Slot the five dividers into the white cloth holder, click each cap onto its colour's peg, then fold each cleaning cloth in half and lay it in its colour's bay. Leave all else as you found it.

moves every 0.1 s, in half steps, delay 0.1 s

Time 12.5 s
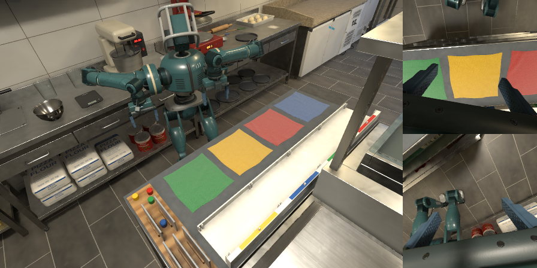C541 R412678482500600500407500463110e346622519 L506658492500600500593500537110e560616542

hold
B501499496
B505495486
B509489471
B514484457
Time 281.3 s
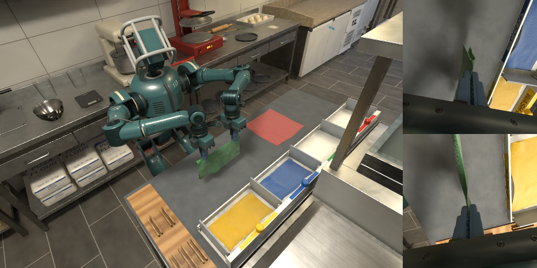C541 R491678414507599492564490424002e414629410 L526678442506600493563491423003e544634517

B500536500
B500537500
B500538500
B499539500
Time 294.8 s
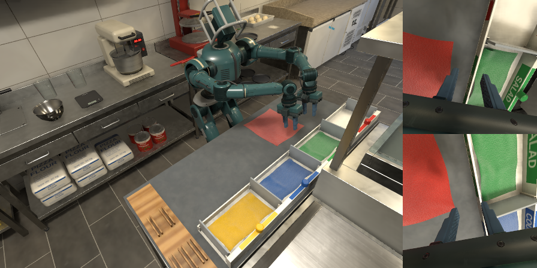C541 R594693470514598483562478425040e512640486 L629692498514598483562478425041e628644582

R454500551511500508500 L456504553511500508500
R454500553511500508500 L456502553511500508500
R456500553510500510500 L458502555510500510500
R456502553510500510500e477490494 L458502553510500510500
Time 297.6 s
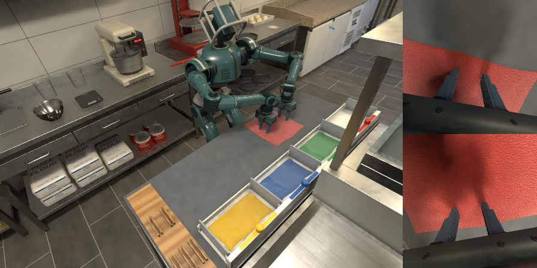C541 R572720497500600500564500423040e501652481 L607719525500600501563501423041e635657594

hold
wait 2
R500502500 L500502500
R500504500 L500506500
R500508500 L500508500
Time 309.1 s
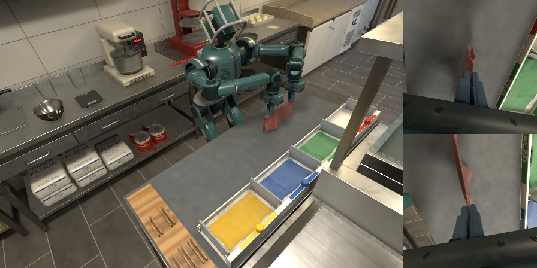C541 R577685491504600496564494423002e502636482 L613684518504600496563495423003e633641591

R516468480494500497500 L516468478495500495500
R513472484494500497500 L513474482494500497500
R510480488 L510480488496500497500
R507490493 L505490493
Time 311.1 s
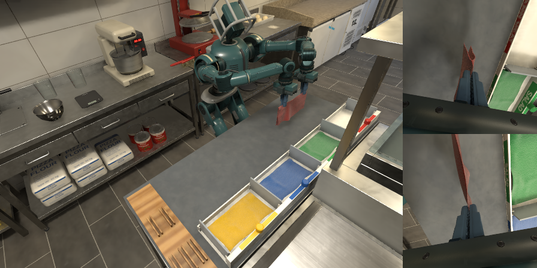C541 R597679501506600492563490423002e520633498 L633678528507599493563490423003e649637603

B501538499
B501539499
B501540499
B500540499
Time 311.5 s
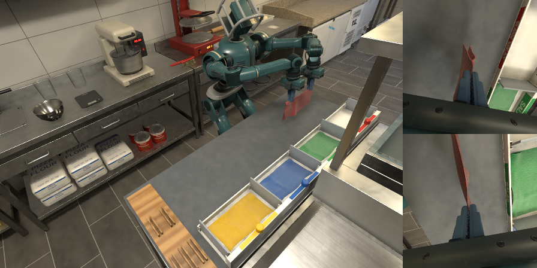C541 R610679510506600492563490423002e533633508 L645678538507599493563490423003e662637612

B500539500
B501538500
B501536499
B501534499
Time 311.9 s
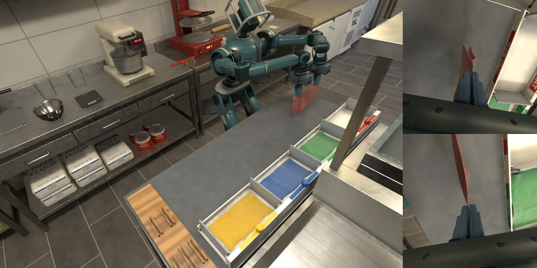C541 R622679520506600492563490423002e545633518 L658678548507599493563490423003e674637622

B500531499
B500528500
B500525499
B501521499
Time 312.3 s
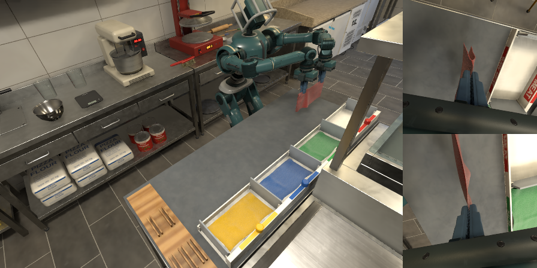C541 R631679528506600492563490423002e554633525 L667678555507599493562490423003e684637630

B501518500
B500513500
B500509500
hold
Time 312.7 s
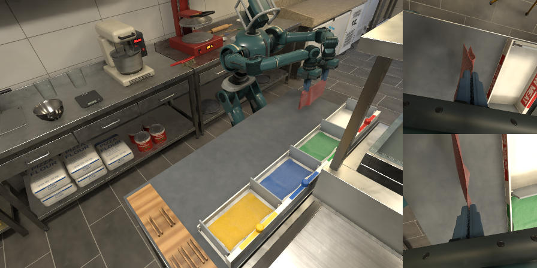C541 R636679532506600492563490423002e559633529 L671678559507599492562490422003e688637633

hold
hold
L500500500
hold
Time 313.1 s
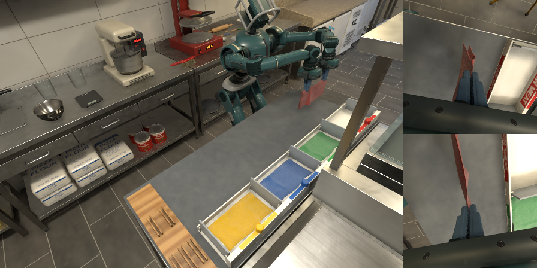C541 R636679532506600492563490423002e559633529 L671678559507599493562490422003e688637633

hold
hold
hold
hold
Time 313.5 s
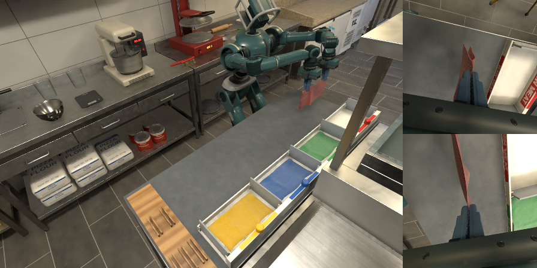C541 R636679532506600492563490423002e559633529 L672678559507599493562490422003e689637633

hold
hold
R508498491496500497500 L508498491496500497500
R515494482493500495500 L515494482491500494500
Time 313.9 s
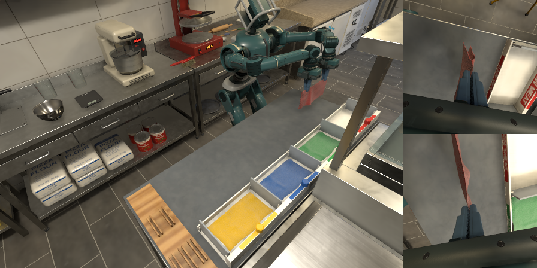C541 R636679531507599491563489423002e559633529 L672678558507599492562489423003e689637633

R525492474490500490500 L523492472488500490500
R530490467486500487500 L530492467486498487500
R533490463484498487500 L531490463484498487500
R535490462482498487500 L533490463482500487500
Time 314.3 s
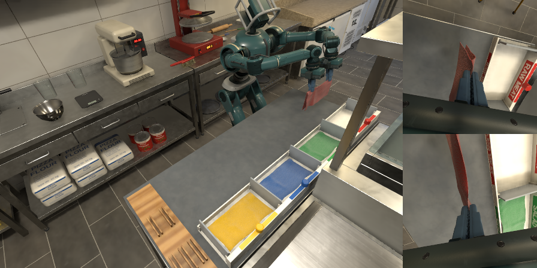C541 R642677524514597482562477425002e561632530 L678676552515597482562477425003e688637633

R535488464484500485500 L533488463482500487500
R533488463484500485500 L533490463482500487500
R533490463484500487500 L531490461482500487500
R533492463484500487500 L531492461482500487500
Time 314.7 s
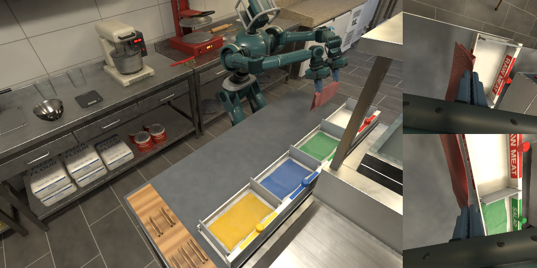C541 R649675517523593471559463428002e562632531 L685674544525592471558462428003e688636632

R535494464484500487500 L531494461482500487500
R533494461482500485500 L531496463484500487500
R533496461482500485500 L531498463484500487500
R533498461482500485500 L531500463482500487500
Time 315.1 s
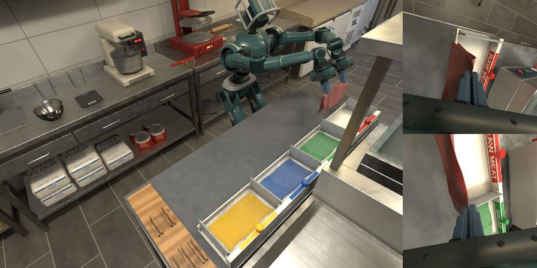C541 R656673509532586461555449433002e564633531 L692673536533586460554448434003e687637631

R533500461484500485500 L529500461482500487500
R533500461484500485500 L529500461482500487500
R531500461482500487500 L529502461484500487500
R531502463482500487500 L531504463484500487500
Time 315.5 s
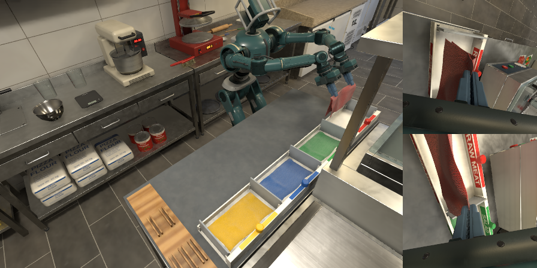C541 R663674500540577451549436440002e566635532 L698673528541577450548436441003e686639629

R531504463484500487500 L531506465484500489500
R531506463486500487500 L529506464486500489500
R531508463488500488500 L527508464488500490500
R531508465488500490500 L527508464488500490500
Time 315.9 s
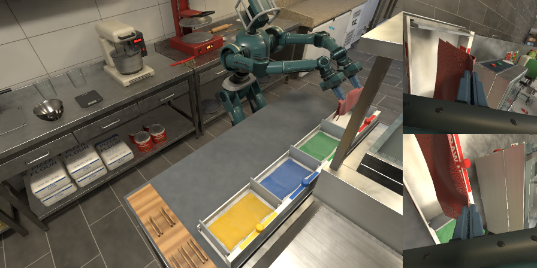C541 R669675493547568443543427447002e569638532 L704674521547568443543427447003e684642626

R531510465488500490500e519510509 L529512464486500489500
R531510465486500489500 L529510464486500489500
R528510466486500487500 L528512466488500490500
R526516468488500488500 L524516468488500490500
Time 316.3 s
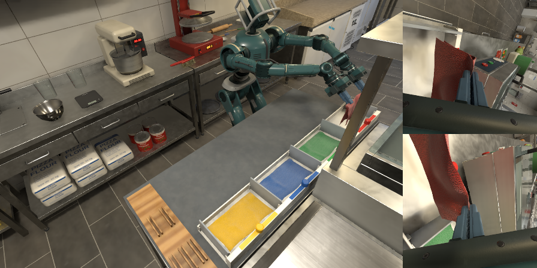C541 R675677485551559437537419455002e574641534 L710677514551559438537419454003e682646623

R526520470490498490500 L523520472489500492500
R523524472491500492500 L521524475491500494500
R520528477493500495500 L520528477493500495500
R518530479 L516532480494500497500
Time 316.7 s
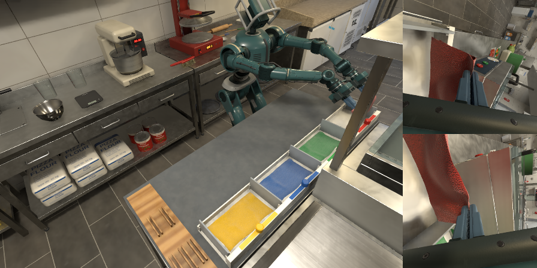C541 R680682480555552434533414460002e579647537 L715682508554552434533415460003e679651619

R513528484496500497500 L511530484496500497500
R508524489 L508522489
R505512495 L505512495
R502504498
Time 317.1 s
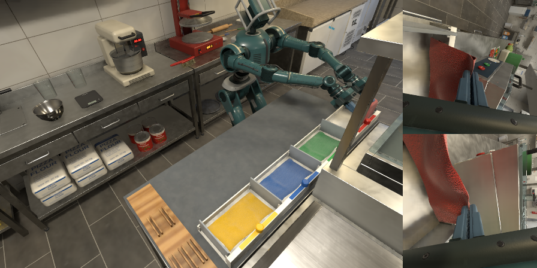C541 R682687477555550433532413462002e582650539 L717686506555550433532414461003e676654616

hold
hold
L500500500
hold
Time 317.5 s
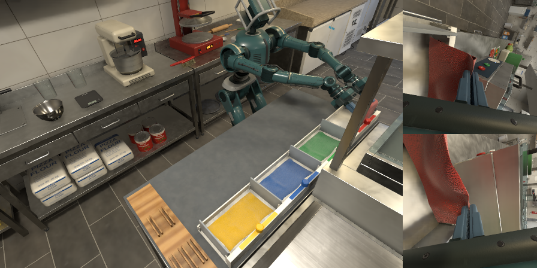C541 R682687477555550433532413461002e582650539 L717686506555550433532414461003e676654616

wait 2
L500502500
R500506500 L500506500
R500512500 L500512500
R500520500 L498518500
R498520502 L498522502
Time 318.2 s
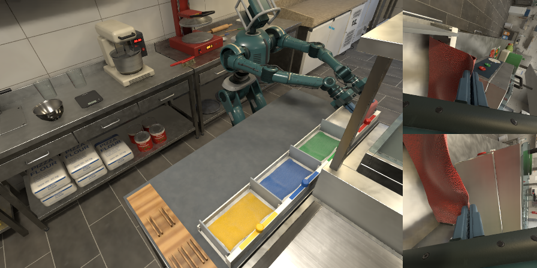C541 R682689477555550433532413461002e582652540 L717688506555550433532414461003e676655616

R495520507506500503500 L495522507504498503500
R490520512511500508500 L492520513509498508500e502494500
R487520516512500510500 L487518516512500510500
R483520517512500512500 L486516520514500511500
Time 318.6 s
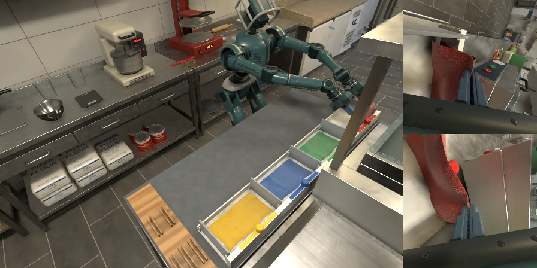C541 R681693479553555436535417457002e581652539 L715692507553555436535416458003e676655617

R485520518512500510500 L484520520514500511500
R485518518512500510500 L485520518512500510500
R485520518512500510500 L485520518512500510500
R487520518512500510500 L485520518512500510500
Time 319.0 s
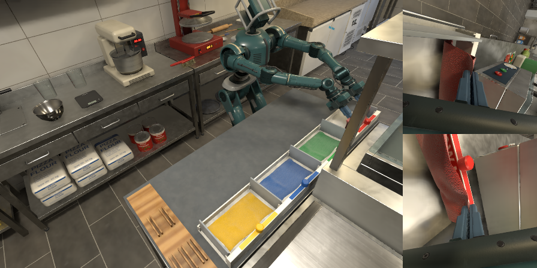C541 R677697483549564441541423450002e580652538 L712696511549564441541424450003e677655618

R487520518512500510500 L487520516512500510500
R487522518512500510500 L487522516512502510500
R487522516512500510500 L487522516512502510500
R487522516512498510500 L487522518512500510500
